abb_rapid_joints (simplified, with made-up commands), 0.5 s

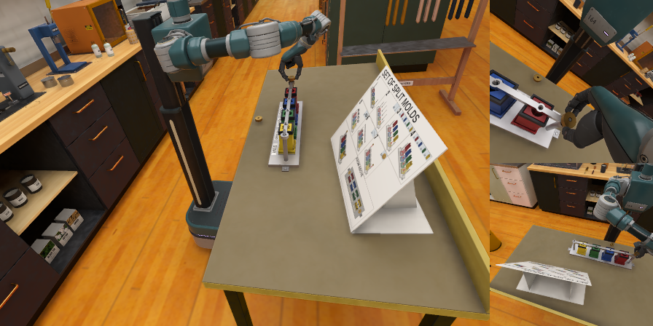R joints 97 8 -101 74 132 -98 -114, 447 75 990, 1 -1 -100, -100 0 -1, 25, tips 13 27 124, 24 66 125, 6 67 125, -10 43 56, -22 41 51. Torso joints 689. Base. Camera 592 -1074 1481, -27 73 -62, 96 23 -14
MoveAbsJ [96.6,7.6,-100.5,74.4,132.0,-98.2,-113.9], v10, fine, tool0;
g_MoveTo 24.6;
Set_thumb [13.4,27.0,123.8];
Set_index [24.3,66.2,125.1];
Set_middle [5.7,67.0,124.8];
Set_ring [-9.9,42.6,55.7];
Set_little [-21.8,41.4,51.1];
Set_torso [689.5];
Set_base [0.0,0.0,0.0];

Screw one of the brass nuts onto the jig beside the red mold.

MoveAbsJ [101.3,26.8,-105.6,98.0,130.1,-54.8,-58.4], v200, fine, tool0;
g_MoveTo 9.9;
Set_thumb [18.4,40.0,120.8];
Set_index [22.4,60.4,123.9];
Set_middle [6.4,62.3,122.5];
Set_ring [-10.0,42.5,55.7];
Set_little [-21.4,41.4,51.1];
Set_base [0.0,-0.1,0.0];
